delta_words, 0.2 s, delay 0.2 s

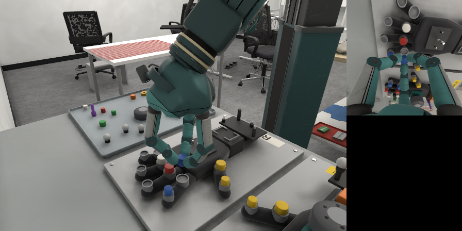R 9 239 308, 0 100 0, 98 0 22, 12, tips 0 -14 151, 12 7 152, -12 7 151. Base. Camera 332, -1 47 88, 100 3 0

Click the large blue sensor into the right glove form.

R left 1 down 28 away 1 close 12t500512494i483490490m515492491 B500500500
